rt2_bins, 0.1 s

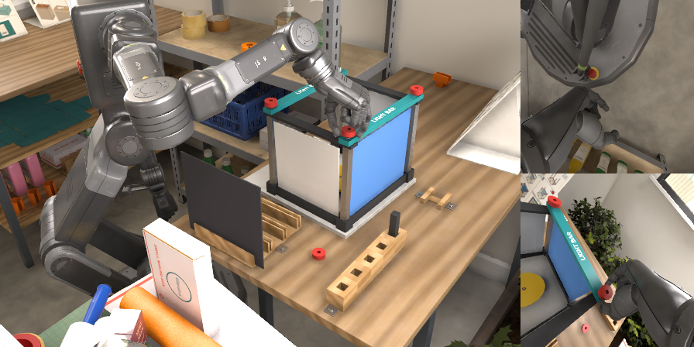R 391 -488 1069, 1 -1 -100, 85 -52 1, 17, tips 14 25 124, 15 69 125, 6 44 64, -10 41 58, -22 41 52. L 55 308 389, 14 72 -68, -8 69 72, 27, tips 15 -17 124, 15 -76 126, 7 -44 74, -10 -40 66, -21 -39 59. Base. Camera -68 -1364 1629, 24 79 -56, 95 -32 -5

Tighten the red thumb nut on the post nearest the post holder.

0 128 128 128 129 128 163 211 128 128 128 128 128 128 128 128 128 128 128 128 128 128 128 128 128 128 128 128 128 183 128 128 128 128 128 128 128 128 128 128 128 128 128 128 128 128 128 128
